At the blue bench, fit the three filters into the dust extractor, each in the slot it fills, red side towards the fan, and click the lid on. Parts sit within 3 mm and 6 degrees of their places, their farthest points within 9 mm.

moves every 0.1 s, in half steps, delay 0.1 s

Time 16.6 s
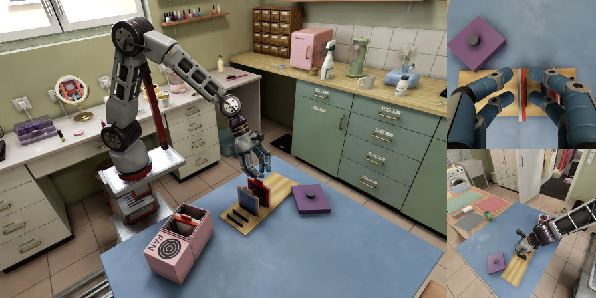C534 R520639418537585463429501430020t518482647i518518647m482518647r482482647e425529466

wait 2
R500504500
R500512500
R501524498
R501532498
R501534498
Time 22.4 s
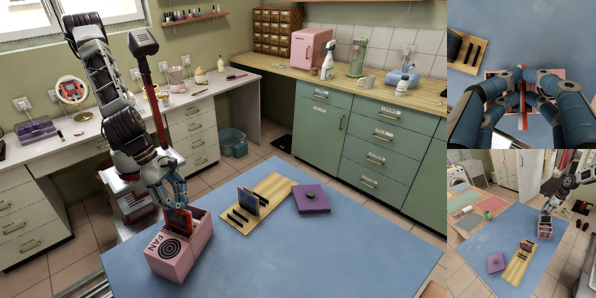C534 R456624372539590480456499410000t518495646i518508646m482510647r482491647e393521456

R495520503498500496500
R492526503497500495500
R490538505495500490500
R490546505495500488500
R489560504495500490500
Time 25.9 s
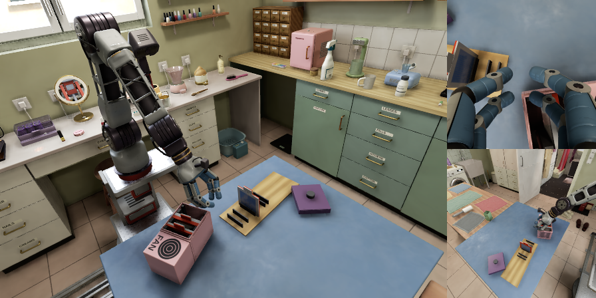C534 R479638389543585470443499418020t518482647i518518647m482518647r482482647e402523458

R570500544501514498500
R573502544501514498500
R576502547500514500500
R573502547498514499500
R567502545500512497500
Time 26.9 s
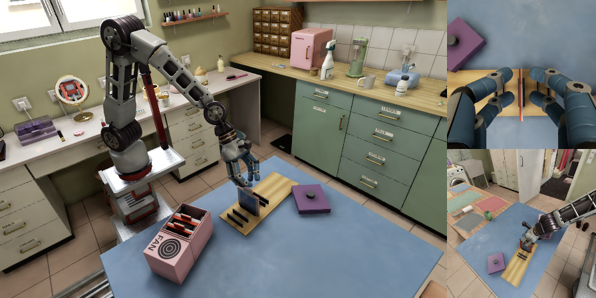C534 R509639408537585462428500430020t518482647i518518647m482518647r482482647e419527463

hold
R500506500
R501512498
R503524500
R503534500498500499500
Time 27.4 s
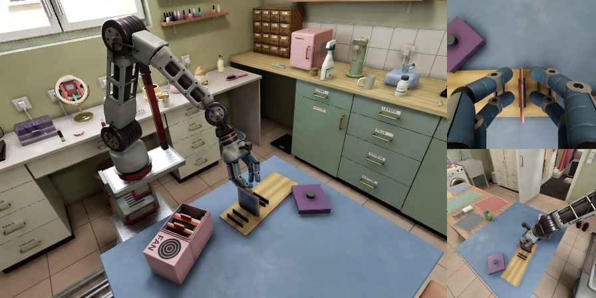C534 R509641408537585462428501430020t518482647i518518647m482518647r482482647e421528462

R502536501
R500530500t500502500i500498500m500498500r500502500
R500518500t500506500i500494500m500495500r500506500
R500510500m500495500
Rt500506500i500494500m500495500r500506500
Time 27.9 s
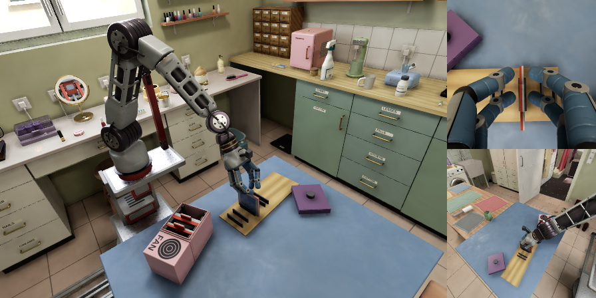C534 R510647408538584462428500430014t518486647i518515647m482515647r482485647e424530460

Rt500506500i500494500m500495500r500506500
Rt500506500i500494500m500495500r500506500
Rt500506500i500494500m500495500r500506500
Rt500502499i500497499m500497499r500504499
Rt500504497i500493496m500492496r500508496
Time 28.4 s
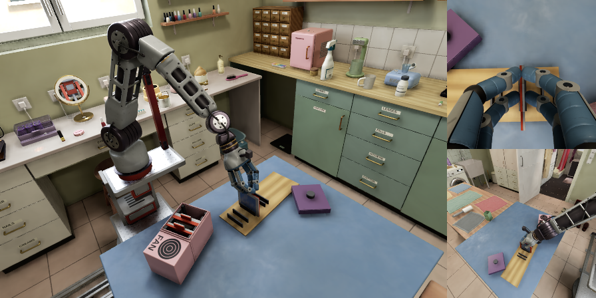C534 R510648408538584462428500430000t518494646i518507647m482510647r482491647e424530460

Rt500507496i500489494m500487494r500513493
Rt500504498i500493497m500491496r500509496
R500496500t500501499i500497499m500495498r500505498
R500486500
R500460500t500502499
R498434499500498500500
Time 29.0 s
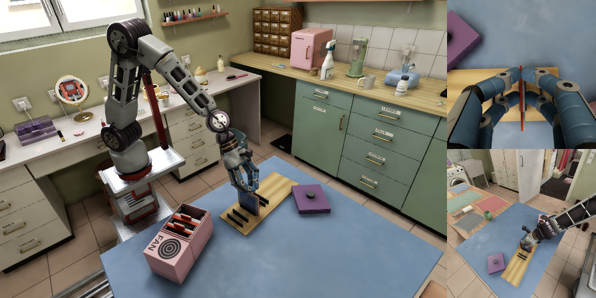C534 R510646408538584462428500430000t518493646i518506646m482510647r482492647e424530461

R498410499500496500500
R497396497501492498500
R494396498503482500500
R488410495502472501500
R485440493502462501500
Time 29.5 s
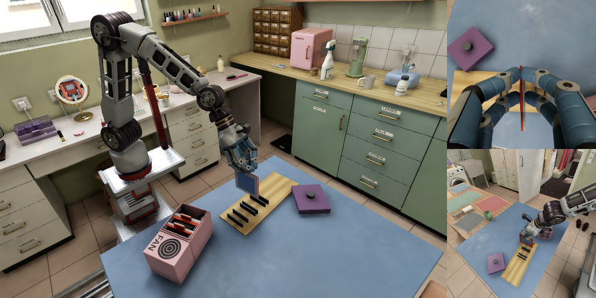C534 R508620407542585467437501422000t518493646i518506646m482510647r482492647e408523466

R482464493502454501500
R481484492502450501500
R478494492500446500500
R479498490500444500500
R478500489500440500500
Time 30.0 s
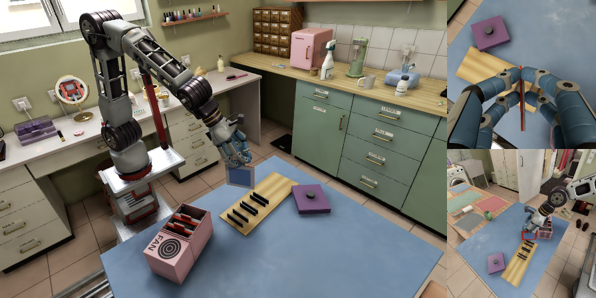C534 R503615406551585488476501403000t518493646i518506646m482510647r482492647e403522463

R477500490500438500500
R474500491499438502500
R474500491500438503500
R472500489500438503500
R472502489499438502500
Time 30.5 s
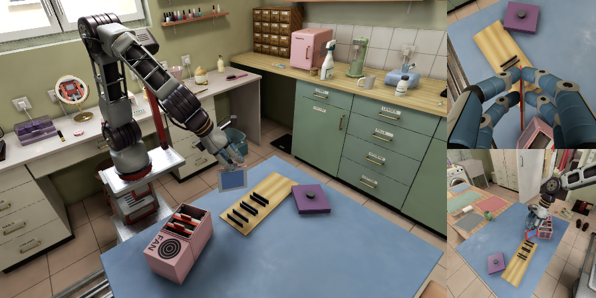C534 R497615404550586513524500403000t518493646i518506646m482510647r482492647e404523457

R472500489499438502500
R472500489499440502500
R472500489499440502500
R472500489500440500500
R471502488499438502500
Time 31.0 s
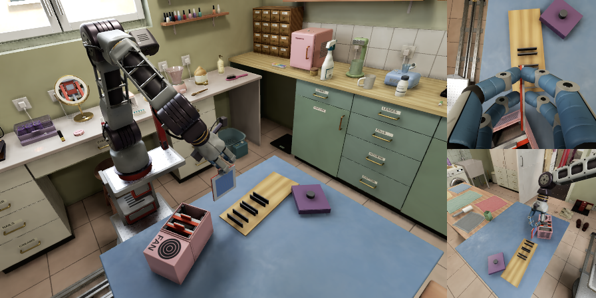C534 R490615402535587535570500429000t518493646i518506646m482510647r482492647e409528448

R471502488499438502500
R472500489499440502500
R471500488499440502500
R469500490497440500500
R471502488498438499500
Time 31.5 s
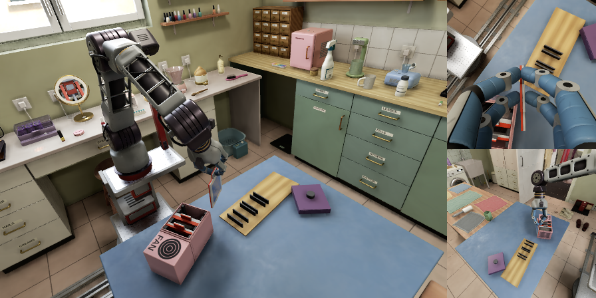C534 R480615399510588547598499481000t518493646i518506646m482510647r482492647e416534438

R471502488500438500500
R469500487499440502500
R469500487497440500500
R469500487498440499500
R471500485498440499500
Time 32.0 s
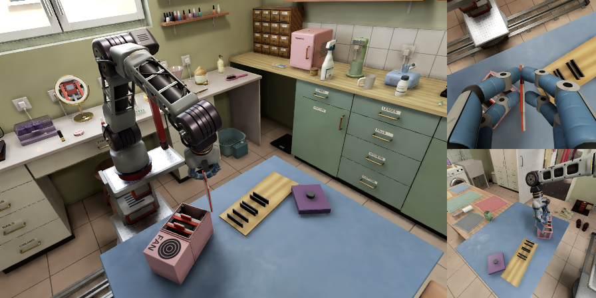C534 R473616396487589545596499529000t518493646i518506646m482510647r482492647e420537436

R471500485498440499500
R471500485498440499500
R472500487498442499500
R475500486498446499500
R479502487498454499500
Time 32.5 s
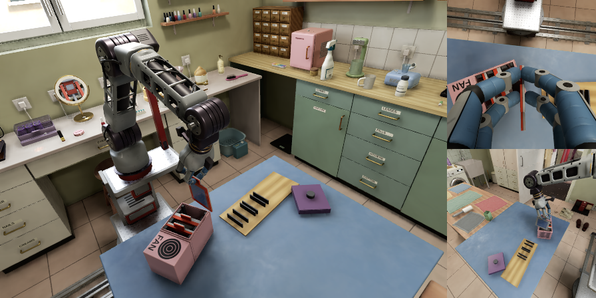C534 R464616392467589530565499576000t518493646i518506646m482510647r482492647e421536438

R482502490498462499500
R487504494498472499500
R491512495498480499500
R494516495500488500500
R496514499500494500500
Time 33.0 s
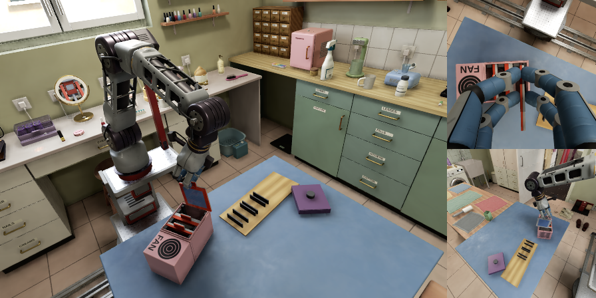C534 R461618390461590520545499589000t518493646i518506646m482510647r482492647e421535440

R498510499
hold
R500502500
hold
hold
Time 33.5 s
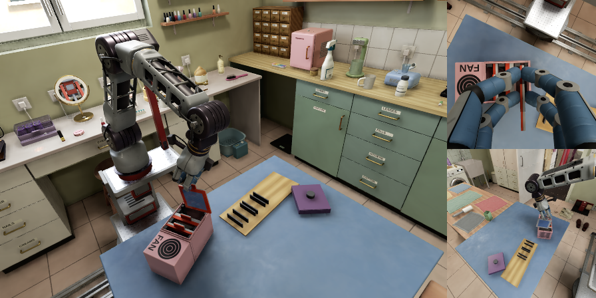C534 R460619389461590520544499590000t518493646i518506646m482510647r482492647e421535440

hold
hold
R496504502
R493510505
R485516508500498500500
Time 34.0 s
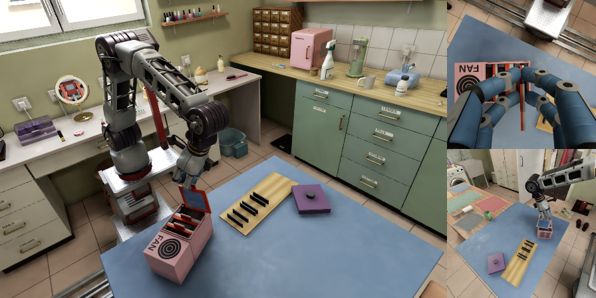C534 R460620390461590520545499590000t518493646i518506646m482510647r482492647e421535440

R480520511
R477514512
R481508510
R485502508
R490502505
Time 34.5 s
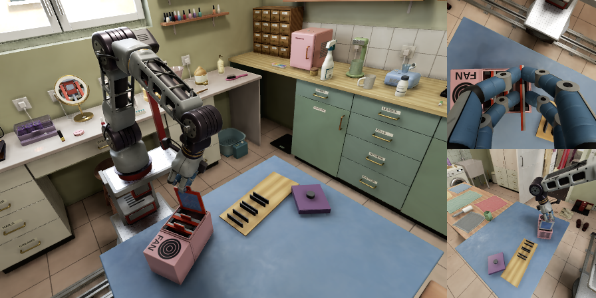C534 R455623392461590520544499590000t518493646i518506646m482510647r482492647e418533442

R496506502
R501512498500500503500
R505520497502500504500
R508528497503500505500
R511538496503500508500
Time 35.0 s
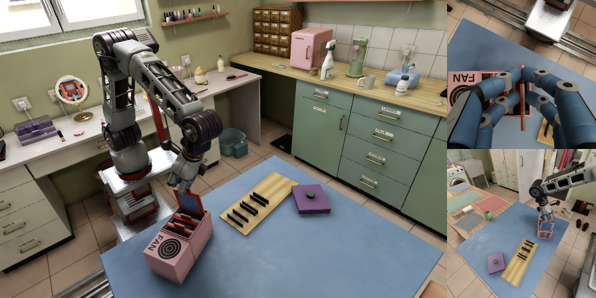C534 R455627392459589521544499590000t518493646i518506646m482510647r482492647e420535440

R511546496504500511500
R510558498505500510500
R507566498503500505500
R503564500
R500556500
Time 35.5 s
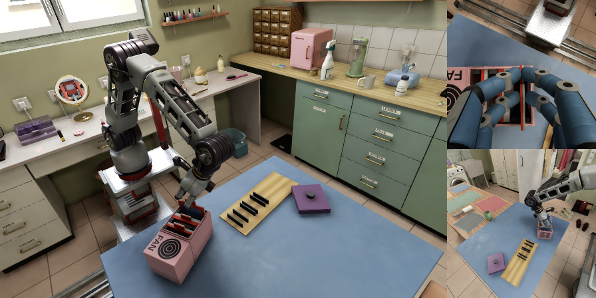C534 R457640392453585523544499590000t518493646i518506646m482510647r482492647e427541435

R500540500500500500500
R500524500t500502499i500497498
R500510500t500499499i500500499m500497498r500502498
Rt500495500i500506500m500502499r500497499
Rt500492501i500509501m500506500r500493500
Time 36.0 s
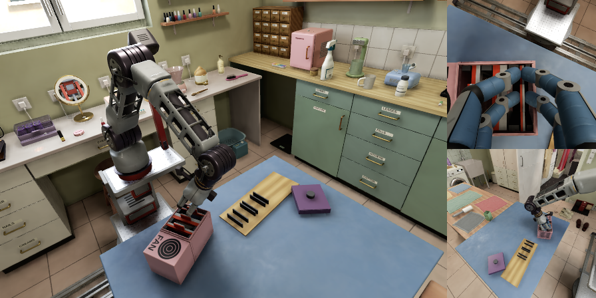C534 R457647392453585523544499590000t518492646i518507646m482510646r482491647e430544432

Rt500492501r500492500
Rm500508502r500491501
Rt500498500m500509502r500489502
Ri500501500m500510502r500489502
Rm500511503r500488503
Rm500511503r500487503
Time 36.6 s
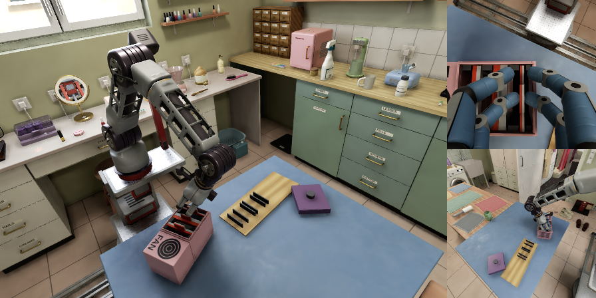C534 R457647392453585523544500590016t518484647i518515647m482511645r482489645e430544433

Rm500511503
Rr500490502
Rm500512504r500490502
Rm500513504
hold
Rm500514504r500491502
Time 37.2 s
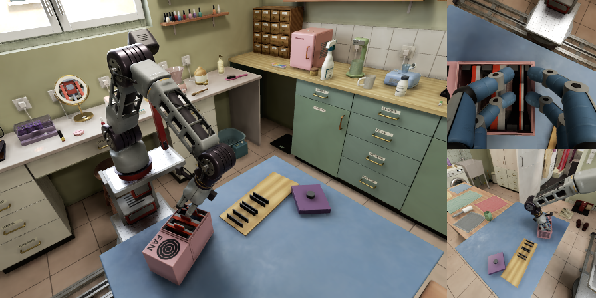C534 R457647392454586523544500590016t518484647i518516647m482513645r482484646e429544433

Rm500515505
Rr500492503
Rm500516505
Rm500517505r500493502
Rm500518505r500494502
R499504502r500495501
R499498502m500519505
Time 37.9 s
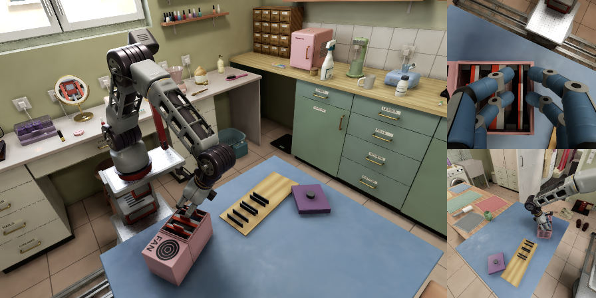C534 R457647391454586523544500590016t518484647i518516647m482513645r482482648e429544433

R500486503t500497500i500504500m500523505r500493501
R500468503t500493500i500507500m500525503r500490500
R506456502502506501500t500491500i500510500m500504498r500494499
R520460504500514500500t500489500i500511500m500498497r500495498
R539474510500524500500m500494497
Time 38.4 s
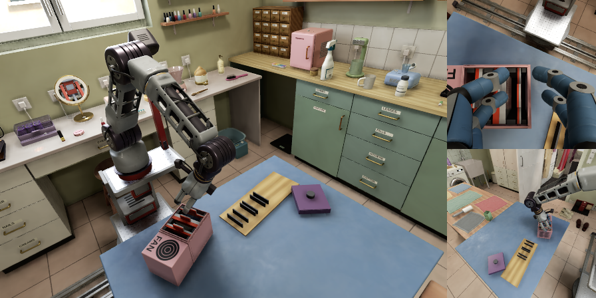C534 R459639392454585525548499588035t518474647i518525647m482533648r482472647e428542434

R559488517499538502500i500505500
R577498521500550503500
R587502525500558503500
R590500524502560501500
R593500524500560500500
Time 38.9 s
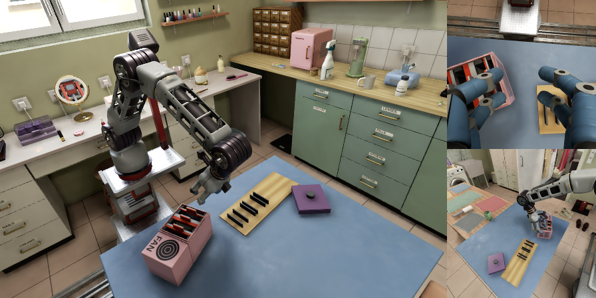C534 R476638397466585540577501564044t518470647i518530647m482530647r482470646e433547431

R594500523500562500500
R593500524500562500500
R591502523502562501500
R593502524502562501500
R594502523500562500500
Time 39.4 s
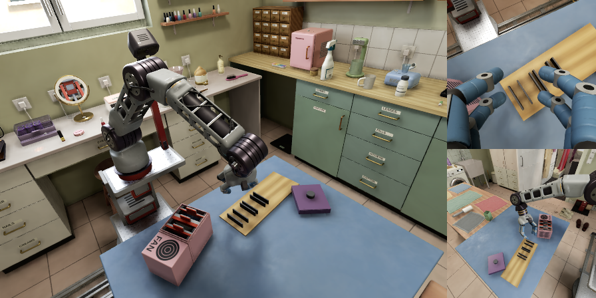C534 R503638404493584553599502510044t518470647i518530647m482530646r482470646e440554429

R594500523500560500500
R592500521501560498500
R594502520501562498500
R592500521500562500500
R592502521500562500500
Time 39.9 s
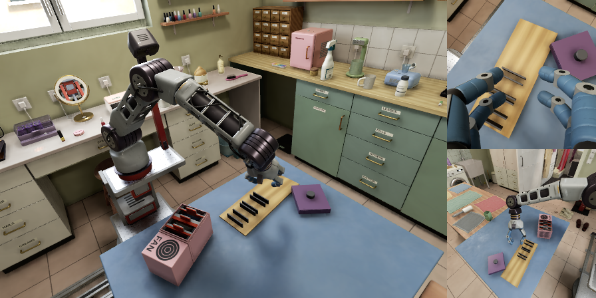C534 R525637409519584551593502463044t518470647i518530647m482530646r482470646e443555431

R592504521500562497500
R592506519500562497500
R591516520500562500500
R591534520500562500500
R588552520498560499500
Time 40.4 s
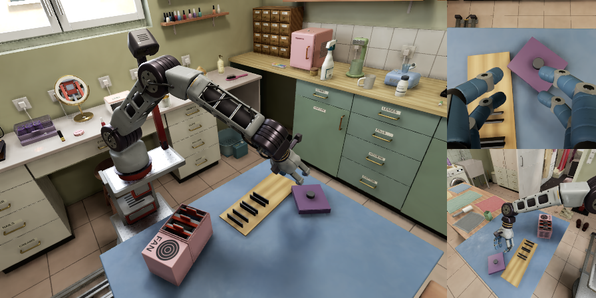C534 R549640414542584535560503420044t518470647i518530647m482530646r482470646e447555438

R584566519498558499500
R572568517498550499500
R553564512498536499500
R532546506498522499500
R514528502498512499500
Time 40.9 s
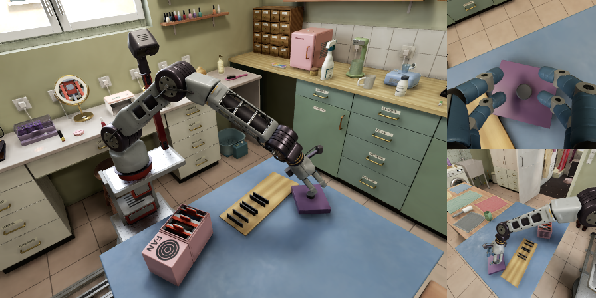C534 R568656417554583515521504402044t518470647i518530647m482530646r482470646e458563444

R504514501
hold
hold
hold
R500504500
R500512500
